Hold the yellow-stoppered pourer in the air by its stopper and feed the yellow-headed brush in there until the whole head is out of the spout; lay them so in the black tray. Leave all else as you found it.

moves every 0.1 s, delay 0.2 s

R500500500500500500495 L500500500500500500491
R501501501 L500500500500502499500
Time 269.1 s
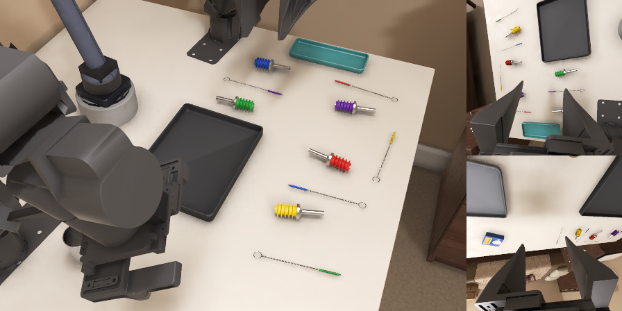C548 R477618316550586513501485599075 L511609410502586449427536558075

R502501502499501499494 L501500499499506497482
R505502504498502499500 L502501497498511494500
R509503506498503499495 L504501496497515491490
R512505508498503499500 L506502494497517489500
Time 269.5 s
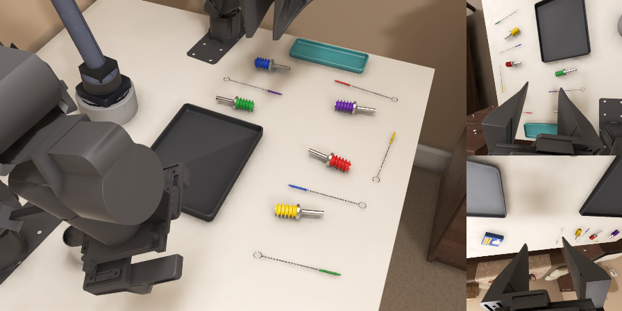C548 R477618317550586512502485599064 L512609410502586449430538561057

R512506510499502499495 L507503493497518489491
R512506510499502499500 L508505491497518489500
R513505510499502499494 L509505490496519489491
R513504509 L511506489496519489500
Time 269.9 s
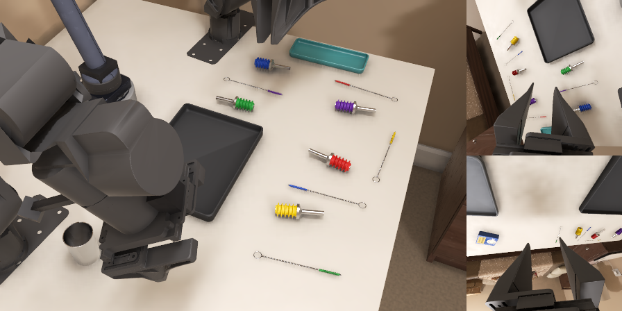C548 R481620320552585509504487599054 L514610408502584445451548573038

R513503509499501500495 L511506489497519489491
R513502509499501500500 L512507490497518489500
R514502509499501499500 L513507489497518489500
R514502509499501499500 L513507488497519489500
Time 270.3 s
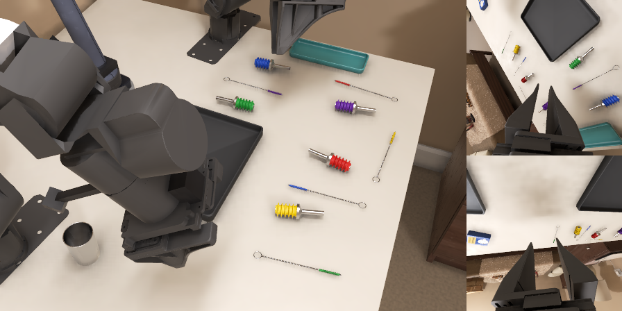C548 R486622324552585507506488599043 L518612404500581442477556579020

R514503509499501499500 L513507487497519489500
R514503508499501499500 L514507486497519489500
R514503509499501499500 L515507485497518489500
R514502509499501499500 L516507485496519489500
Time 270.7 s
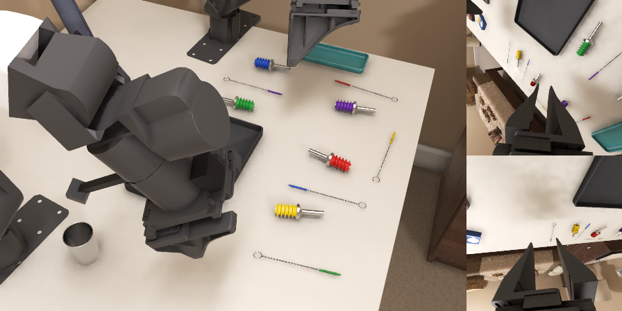C548 R491623328553585505507490599043 L523615400497580440505561579020

R514502510499501499500 L516507485496519489500
R513502511499501499500 L516507485497519489500
R513501511499501499500 L517507484497518489500
R513501510 L517506484497519489500
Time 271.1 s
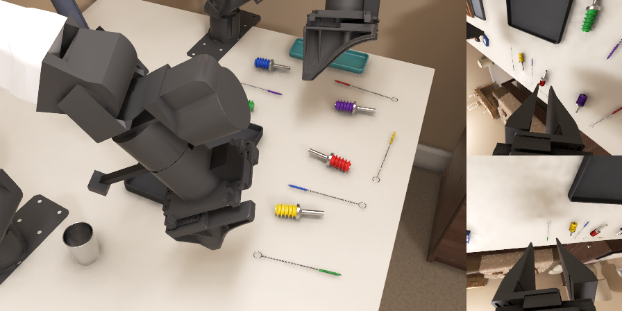C548 R496624331554584503508491599043 L529618394493578437533561572020

R513501510499501500500 L516506484497519489500
R512502510499501500500 L516506484497519490500
R513501510499501499500 L515506483497518490500
R513501510499501499500 L515505483497519490500
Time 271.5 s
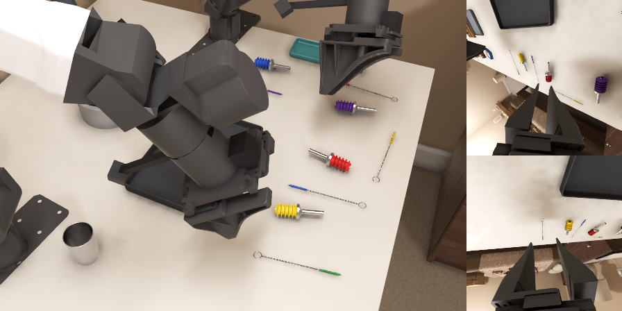C548 R500624335554584502509492599043 L535620388489577437558556559020

R513500509499501499500 L515504484497519490500
R513501510499501499500 L515504485497519489500
R514502510499501499500 L515504485497518489500
R514502511 L514505486497518489500
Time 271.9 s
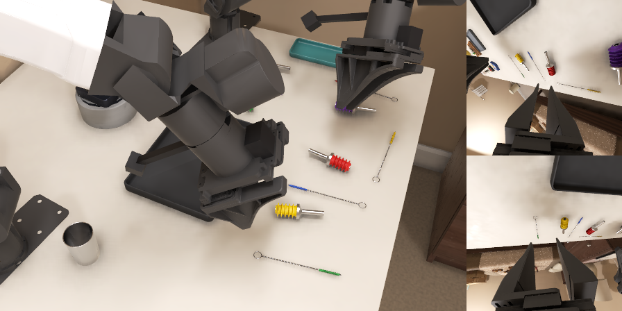C548 R505625339555583500510493599043 L541622382484576437577549540020

R514502510499501499500 L514506486497519490500
R514502509 L513506487497519490500
R514503509499501499500 L512506488497519490500
R514503509499501499500 L511505489497519489500
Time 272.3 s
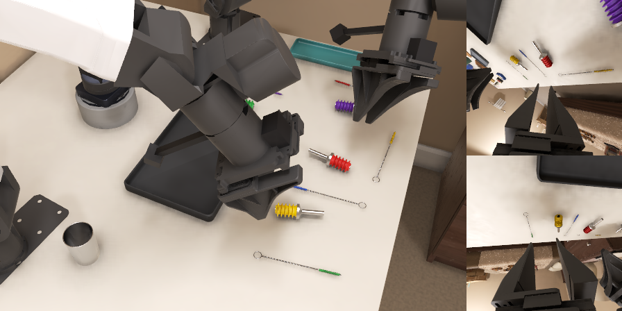C548 R510625343556583499511494599043 L547624377481576438591538519020

R514503510499501499500 L510505489497519489500
R514504510499501499500 L510506489497518489500
R513505509499501499500 L509507490497518490500
R512507508499501499500 L508508492497518490500
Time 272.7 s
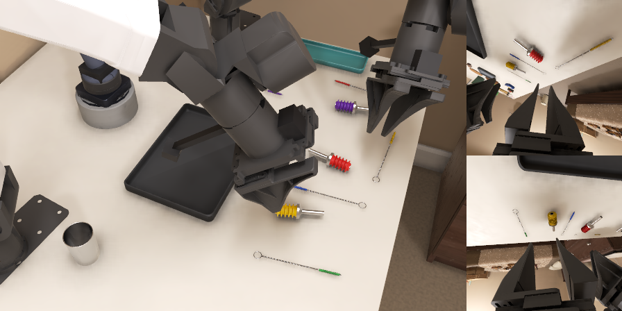C548 R515627347557582497512495599043 L551626372477577441597524494020

R511509508499501499500 L507508493497519489500
R508510506 L505507495497517490500
R504511504499501500500 L503506496498515491500
R502509502 L502508497499510494500
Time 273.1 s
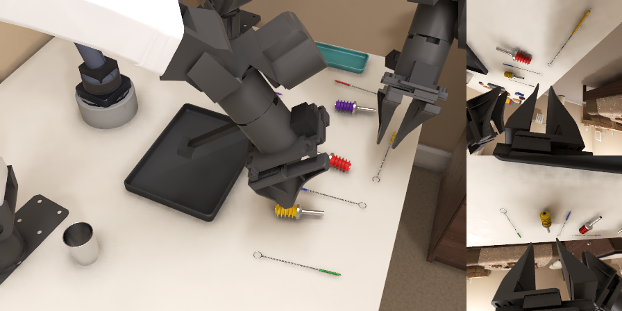C548 R519630350558582496513496599043 L555629369474578444595510470020

R501507501 L503511497499506496500
R501504501 L503509498
R501502500
R501501500
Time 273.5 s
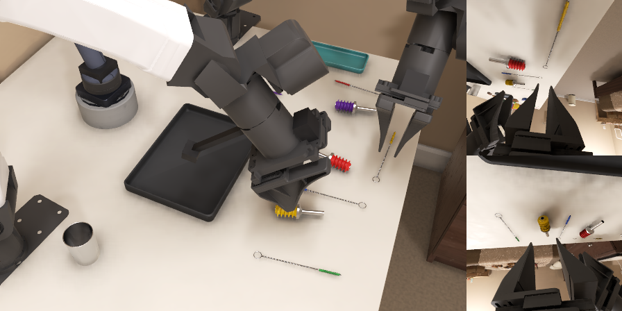C548 R520633351558582495514497599043 L556632368473579445591503459020

L500502500
hold
hold
R501501500
R501504501501500500500 L500504500
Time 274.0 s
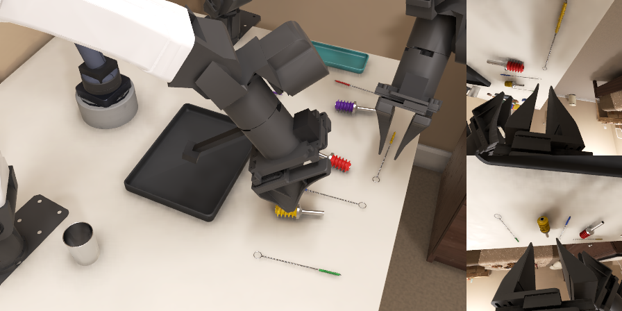C548 R520633351557582495514497599043 L556633368473579445591502459020

R501507503 L498508501500500499500
R501512503501499500500 L497514501
R502515502501500500500 L497517501501500499500
R501516503 L499518500
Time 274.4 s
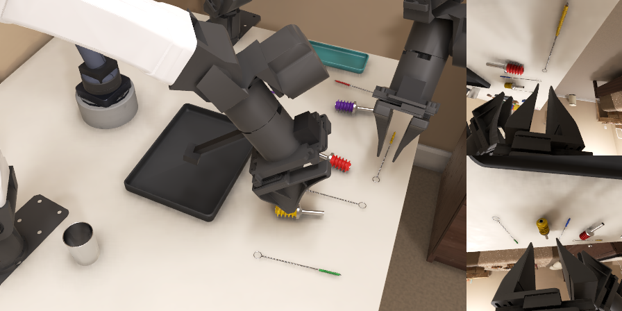C548 R520635351557582495513496599043 L555635368473579445591502459020

R501515502501500500500 L499518500
R500513501 L500516500
R499510501 L500513500
R499508501 L501510500
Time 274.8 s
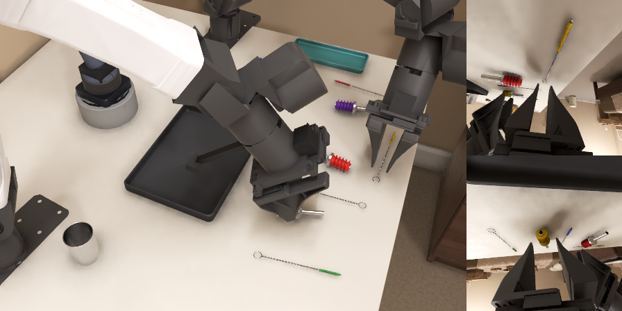C548 R521640352557582496513495599043 L554641368474580446591502459020

R499505500 L501507500
hold
R500502501
R500501501
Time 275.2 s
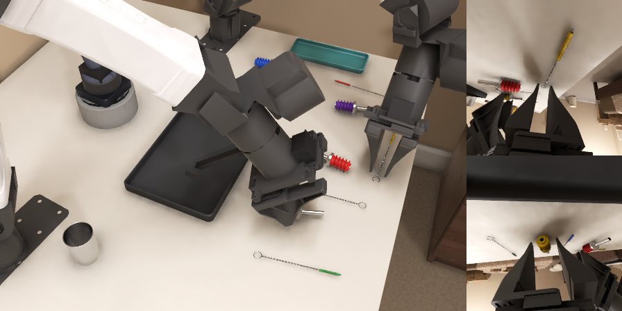C548 R520643352557582496513495599043 L554643368474580445591502459020

hold
R500501501500500500460 L501505500500500499480
R500501501500500500460
R500500500500500500461
hold
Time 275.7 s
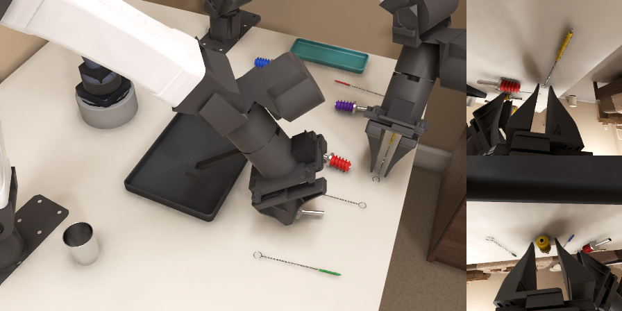C548 R520643352557582496513495599028 L555643368474579445591501459008

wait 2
R500492500 L498492501
R500482499 L496479500500500499500
R500471498 L492470499494502496500
R498463496 L489470498488505493500
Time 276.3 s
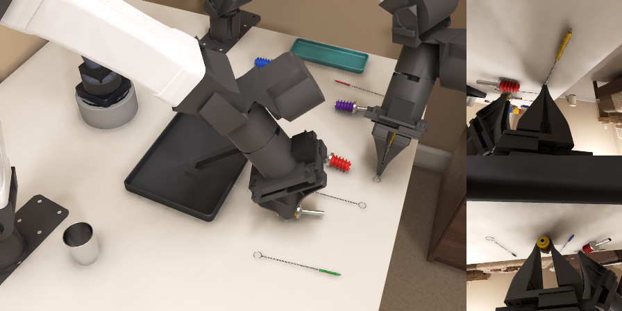C548 R520642352557582496513495599019 L554643368474579445591501459000

R497460494 L483474499484506491500
R496459492 L480477498483506490500
R496459492 L475479497483506489500
R496459493502499500500 L471481495483506489500
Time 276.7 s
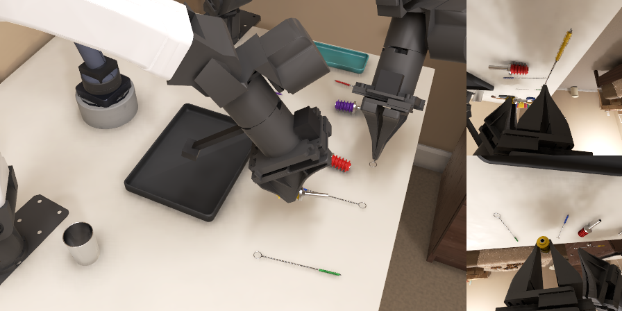C548 R520630350557582496513495599019 L550632368477574437589489455000

R496462495506497500500 L466481495483506489500
R495465496509494500500 L463481495483505489500
R494468497511492501500 L460482492483505488500
R493469499511491500500 L457483489483505488500
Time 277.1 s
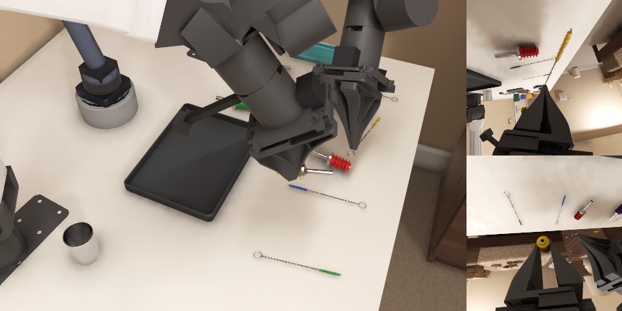C548 R518615348557582500512492599019 L540625366481561423582466453000

R491470501510489499500 L455482486483504488500
R489470503507488499500 L454481485483504488500
R489473507504487498500 L452480484484504488500
R489477509501486498500 L450480484484504487500
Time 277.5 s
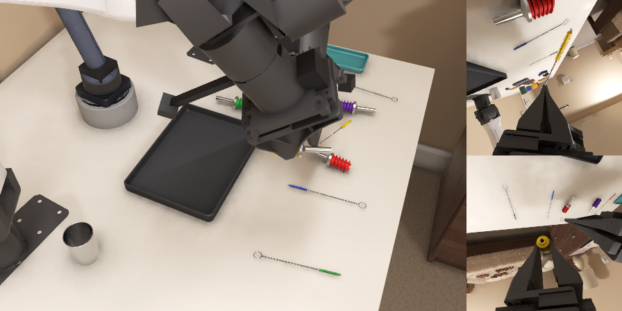C548 R516603347556581518500478598018 L524618362485546413572444458000

R490484511497486497500 L447480482484504487500
R492489511494488497500 L447481482484504487500
R493494510492489497500 L447479481484504486500
R494497509491489498500 L447479481485504486500
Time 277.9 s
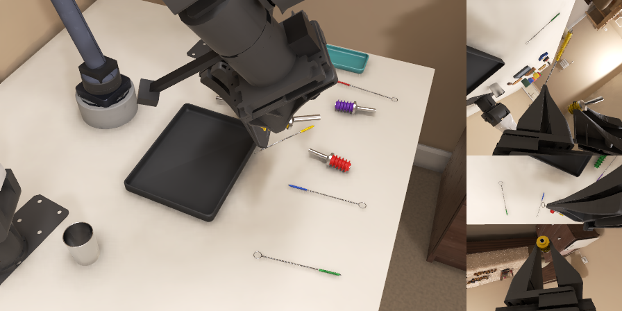C548 R512594350554579529483477596018 L505611355487530405559425468000

R495499507490489498500 L450480480485504486500
R497499506489490498500 L454480479485504485500
R498500503490492499500 L460481479486504484500
R499501501492494499500 L465481480486504484500
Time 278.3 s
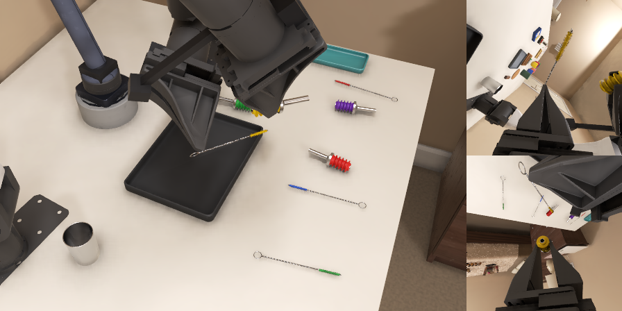C548 R510593354552581528468488594018 L486603347486513402542411482000

R500502500494495500500 L473484483487504484500
R500502500495497500500 L482486487488504484500
R500501500497498500500 L493491493490504486500
L500495497492503488500
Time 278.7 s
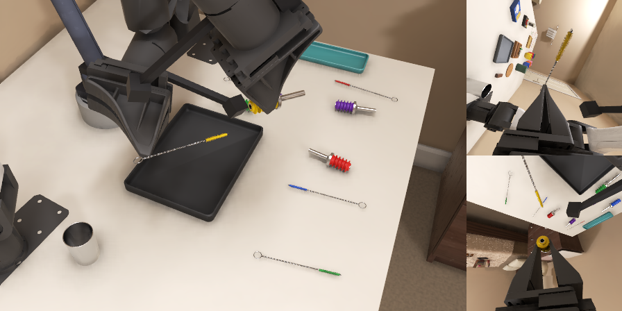C548 R509593354551583523460499592018 L472596340482499402522403497000

L504497500494502491500
L505499502496502493500
L504499502
hold
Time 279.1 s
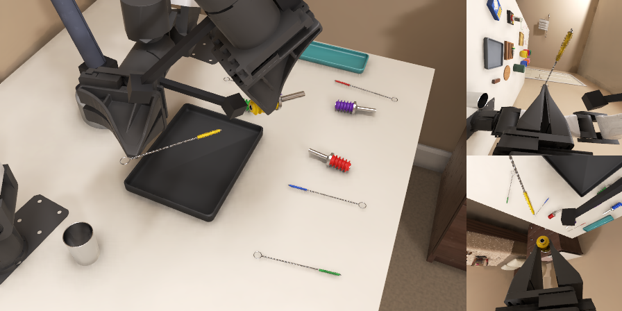C548 R509593354551583522459501591018 L471594338477492403506400507000

L500499500499500500500
hold
hold
hold
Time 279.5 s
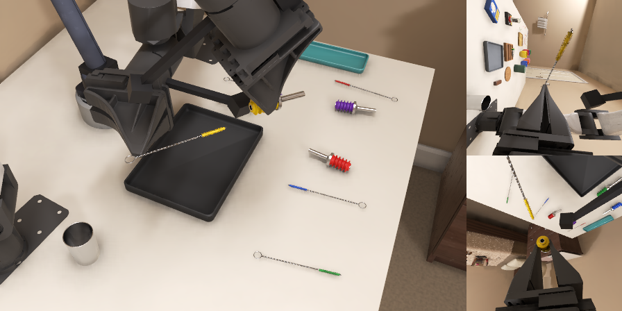C548 R509593354551583522459501591018 L472594338476491403503400508000

L505496503499500501500
L509492505499500502500
L512488507498500504500
L513488507498500504500
L511491507499500503500
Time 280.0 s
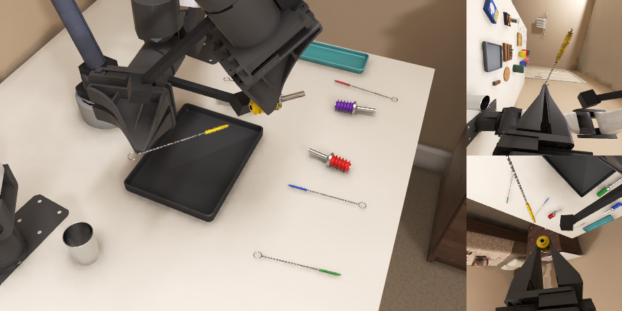C548 R509593354551583522459501591018 L474593339476490403504401509000

L507493505499500502500
L504496503
hold
hold
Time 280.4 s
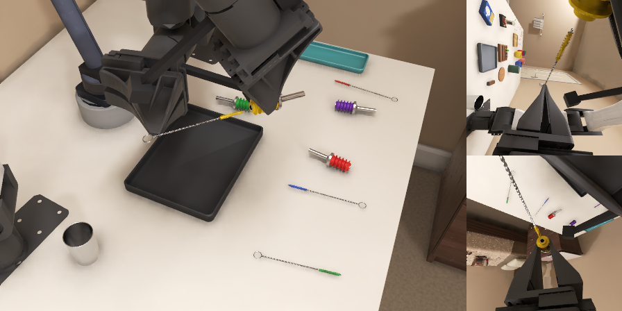C548 R509593354551583522459501591018 L478589342477487404508401511000

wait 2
L501498501500500501500
L503497502499500502500
L504498502
L505499502
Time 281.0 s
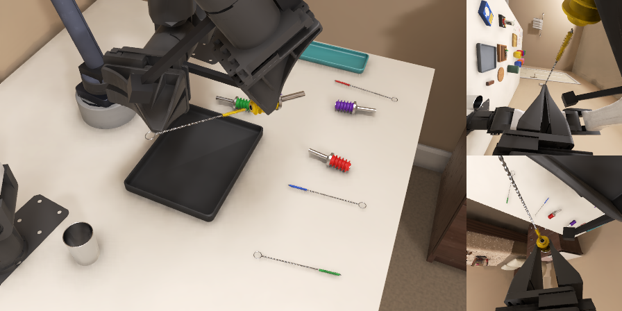C548 R509593354551583522459501591018 L478588342477487404508401512000

L507499503
L508500504
L506500503
hold
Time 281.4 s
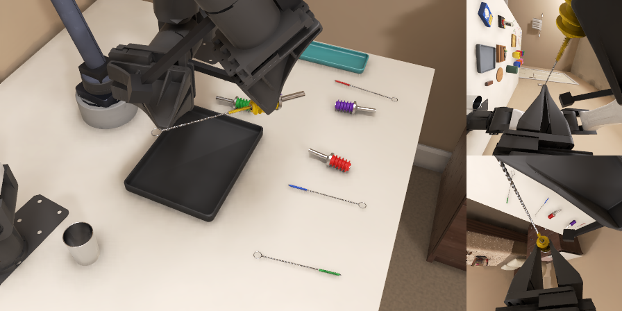C548 R509593354551583522459501591018 L480588343477486404510401512000

hold
hold
L506498503
L513498505
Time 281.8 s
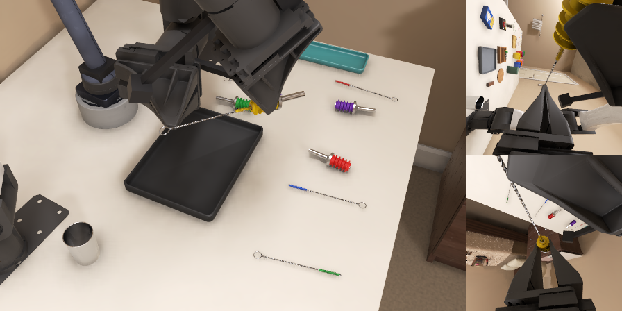C548 R509593354551583522459501591018 L482588344477486404509401512000

L520499509
L524500512500500499500
L526501512
L526502511
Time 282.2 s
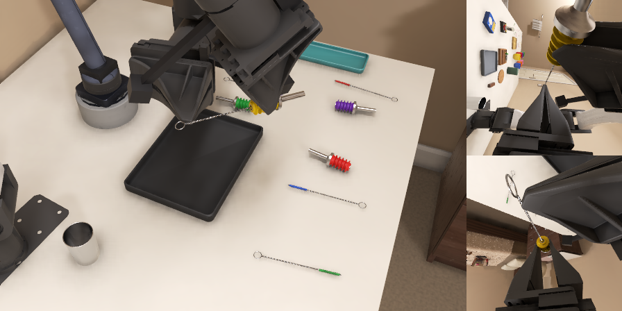C548 R509593354551583522459501591018 L487588346477486404509401512000

L522501509
L518500508
L512500505
L506500502499500500510
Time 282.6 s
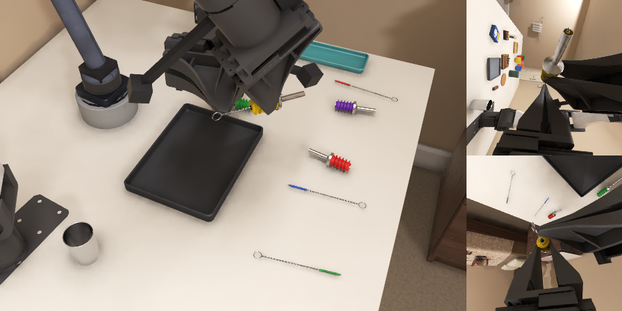C548 R509593354551583522459501591018 L496589350477487404509401512000

L502499501499500500507
hold
L497499502
L493499504
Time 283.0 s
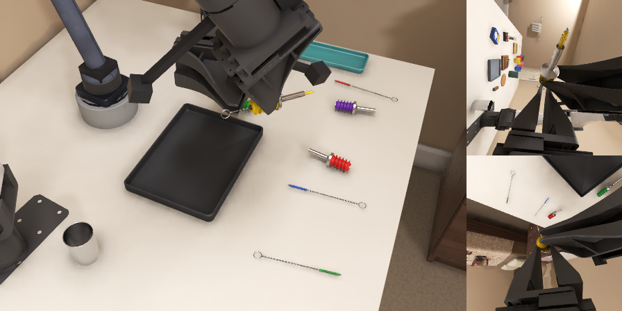C548 R509593354551583522459501591018 L499589351477486404508401512005

L488500501500500500500
L483501496500500500495
L483501492
L486501489
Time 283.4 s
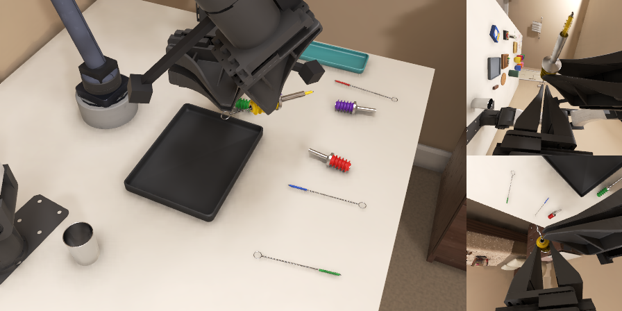C548 R509593354551583522459501591018 L495589351477486404509401512000

L494500488
L503499490
L510498496
L515499503
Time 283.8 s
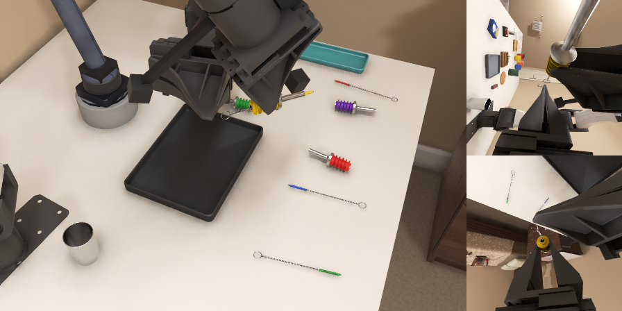C548 R509593354551583522459501591018 L491590347477486404509401512000

L517500506
L516502507
L513502506
L508500504
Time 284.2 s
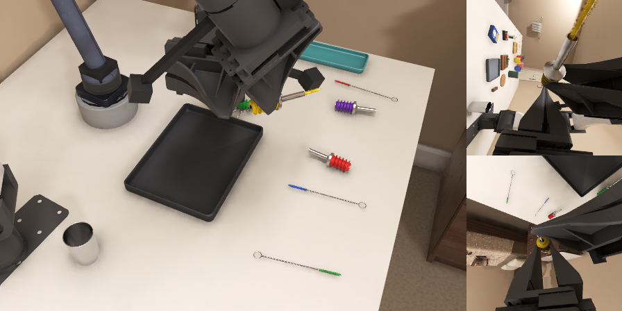C548 R509593354551583522459501591018 L497589348477486404508401512000

L504499502
hold
L501500501500500500500
hold
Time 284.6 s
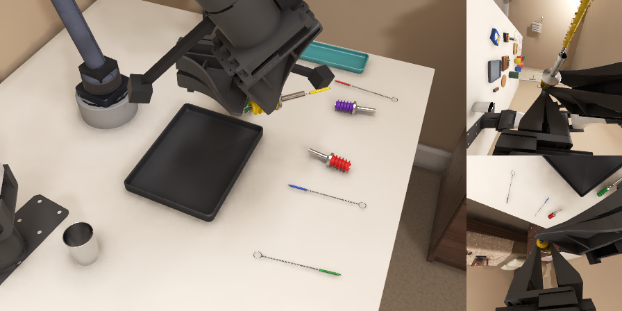C548 R509593354551583522459501591018 L500590350477486404508401512000

L500500502
L496504508501499500500
R499501500500500500500 L494509515502498499500
R495503499501500500500 L501518520507496497500
R490506499503501500500 L511526522513493495500
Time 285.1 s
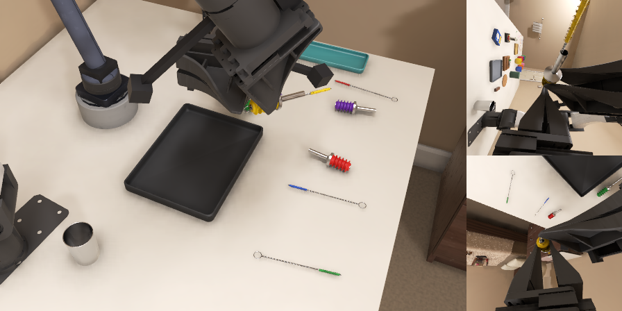C548 R509593354551583522459501591018 L499591351478487403508401511000

R485509501507503499500 L522532522517491495500
R481512502510505499500 L530534521518490495500
R477517505511505499500 L535533522518490496500
R474521507511503498500 L538530522518490496510
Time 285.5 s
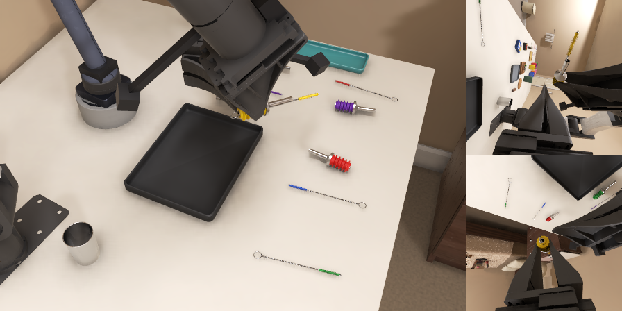C548 R505596354552582526461496592018 L504600359486505401503400495000

R473524510508502498500 L538525523518489497509
R473525513506501498500 L537520524518489498515
R474527515 L535512524517489499500
R476528517502499499500 L531506524517489499509
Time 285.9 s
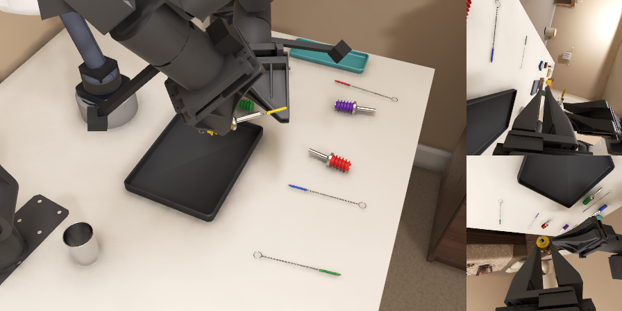C548 R495604357554577533464485592018 L517611368500528404501404472008

R480529519500498499500 L526500525518489500500
R482530521498497499500 L521497526518489501508
R484530521497496499500 L516495524518489501500
R486531521495495499500 L513494523518489502509
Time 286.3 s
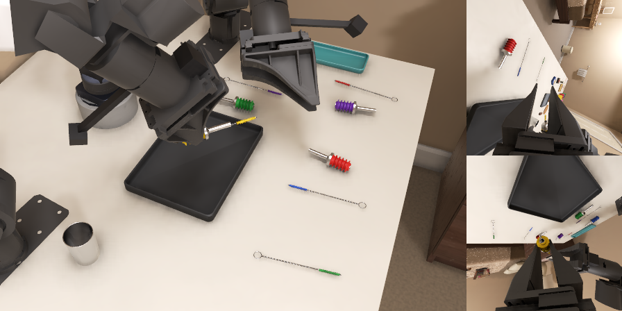C548 R486615364554576535463484591018 L528613377513550414507413451033

R489533520493494499500 L511493519519489502500
R492532518492494499500 L507493516518490502500
R494529515494495499500 L505494512516491502500
R496524510496496499500 L502496508513493502500
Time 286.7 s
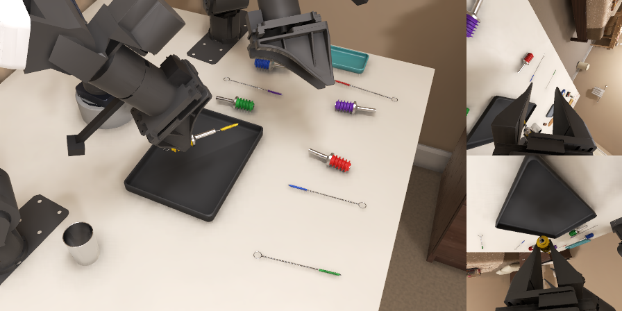C548 R481627371553578533457491590018 L533611385522569431517427434042

R497518506 L500498505510495502500
R499513502 L500499503507496501500
hold
R501503501
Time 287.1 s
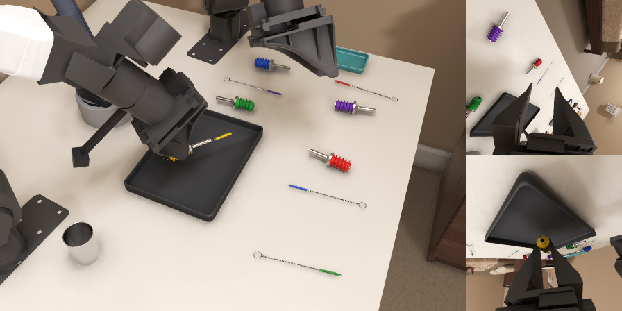C548 R479635375552579532452496588018 L533609388525579444525439425042

hold
hold
R500500500
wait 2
R501504500
R501509500
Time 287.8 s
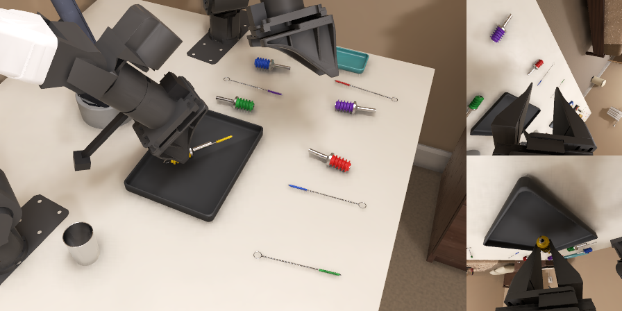C548 R479637375552579532452496588018 L533609388526580446526440424042

R500510500
R501509500
R501507501
hold
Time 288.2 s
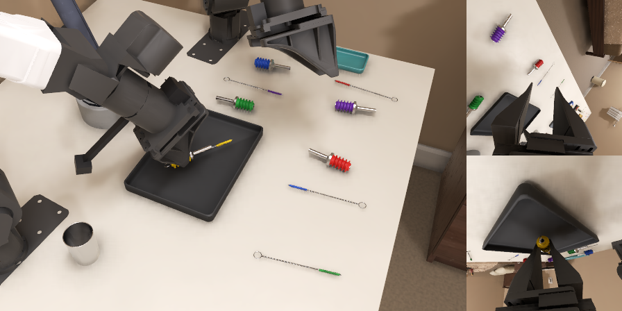C548 R479639375552579532452496588018 L533609388526580446526440424042

R500502501
hold
hold
hold
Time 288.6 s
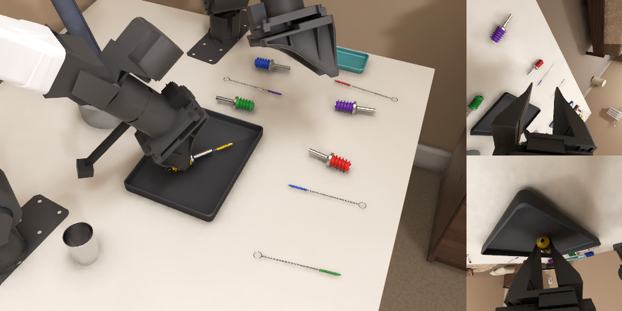C548 R479641375552579532452496588018 L533609388526580446526440424042

R501500500500500499510
R501500500500500499508
hold
R500500500
R500494500
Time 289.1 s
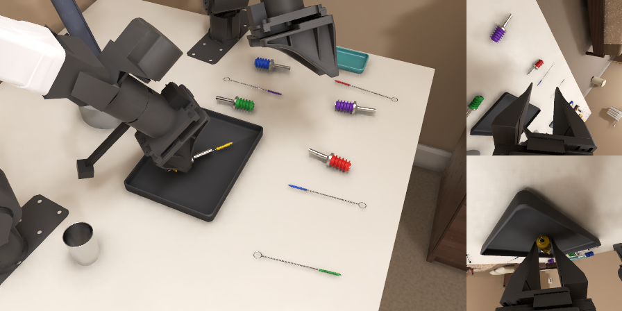C548 R479641375552579532452496588026 L533609388526580446526440424042

R499483500
R496469498500500500513
R490456494
R485453491500501501519
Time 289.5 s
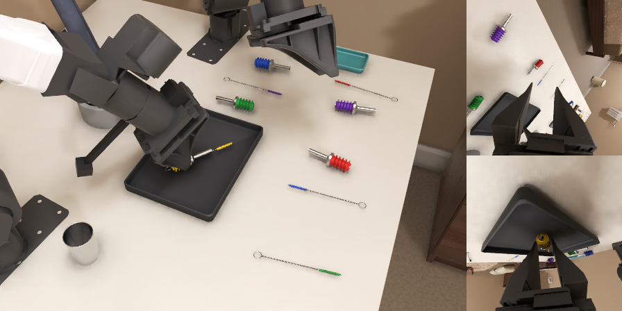C548 R479639375553579532452496588026 L533609388526580446526440424042

R482459489
R483471490
R486479492500500500500
R491487495
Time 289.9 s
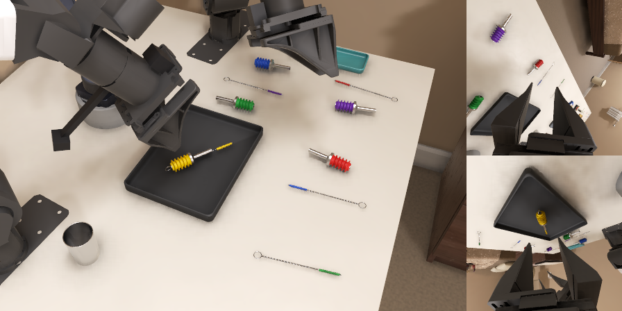C548 R475623372552579532452496588050 L533609388526580446526440424042

hold
R498498499
hold
hold
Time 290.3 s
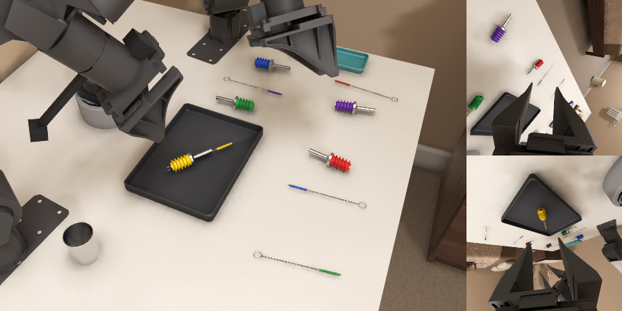C548 R471617370552579532452496588050 L533609388526580446526440424042

hold
hold
hold
hold
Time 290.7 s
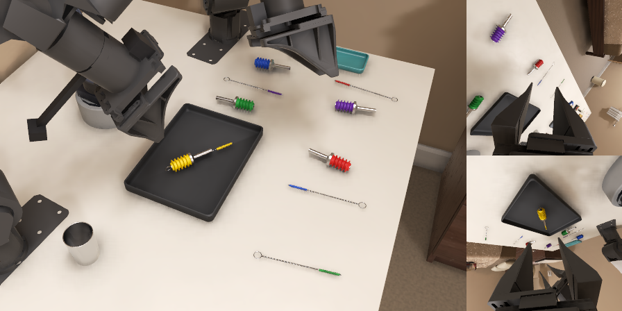C548 R471617370552579532452496588050 L533609388526580446526440424042

hold
hold
hold
hold
